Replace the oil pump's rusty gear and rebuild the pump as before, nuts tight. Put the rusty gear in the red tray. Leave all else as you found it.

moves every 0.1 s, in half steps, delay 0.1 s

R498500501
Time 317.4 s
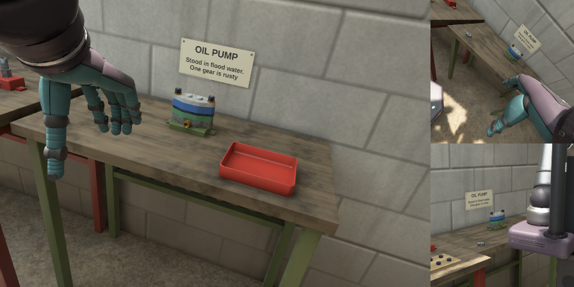C529 R465549325500600500515500599096t515488623i521606624m504606625r487607622l472604602e407446340

B501495500
B504482500
B507466500
R507502501 B509455500
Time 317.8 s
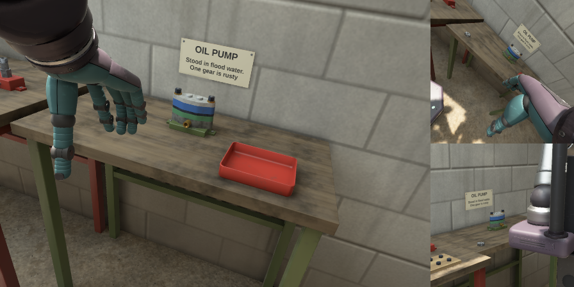C529 R469548326500600500515500599096t515488623i521606624m504606625r487607622l472604602e410446340

B510453500
B509460500
B506474500
hold
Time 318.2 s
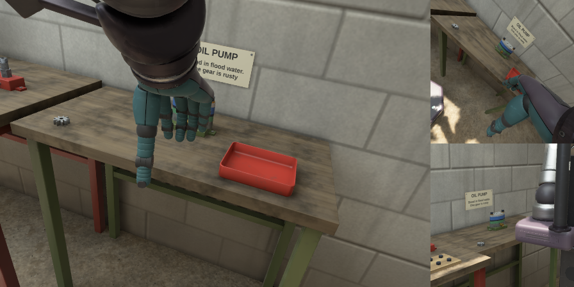C529 R490549327499600500515500599096t515488623i521606624m504606625r487607622l472604602e429446341

hold
hold
hold
hold
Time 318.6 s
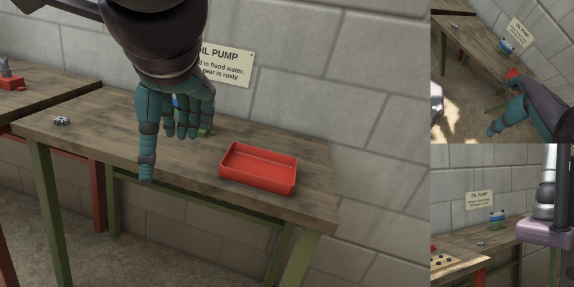C529 R489548327500600500515500599096t515488623i521606624m504606625r487607622l472604602e431446341

hold
hold
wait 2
Ri499500500m500490500r500497501
Ri497500500m500466493r500476499l501488505
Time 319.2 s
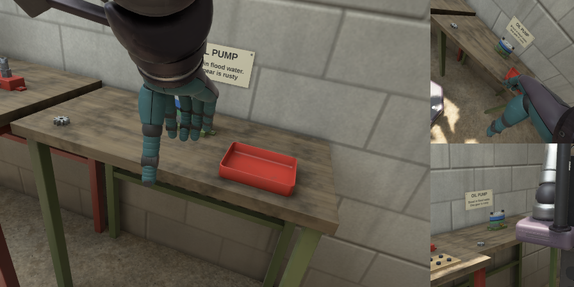C529 R489549327500600500515500599096t515488623i521606624m504606625r487607622l472604602e431446341

Ri495500500m501445471r501442481l505457504
Ri495500500m502451457r502440455l507437481
Rm502473461r502462451l505450456
Rm501492479r501488467l503477458
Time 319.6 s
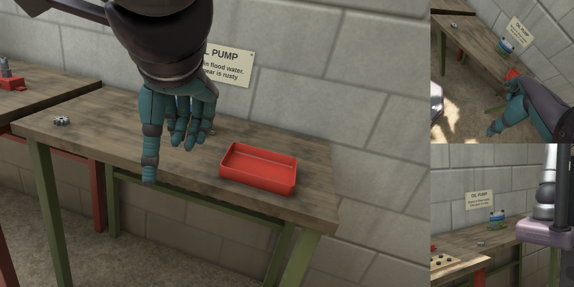C529 R489549327500600500515500599075t515488623i517605624m505552599r488551603l476561605e431446341

Rm501498493r501499488
Rm500499495l500501491
Rr501500498l500501496
R501500502r500500498l500501497
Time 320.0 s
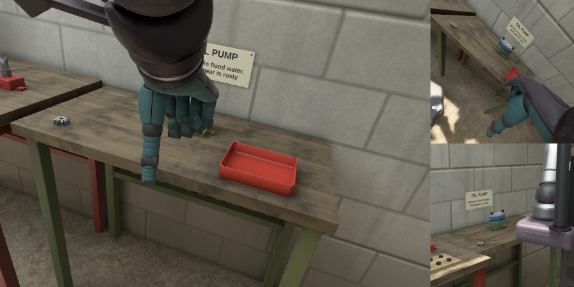C529 R489549327500600500515500599072t515488623i515605624m506544577r490540570l479538563e431446341

R508500507500498496500r500500496
R524502519500496488500
R546504534502494478500
R570504552503492469500
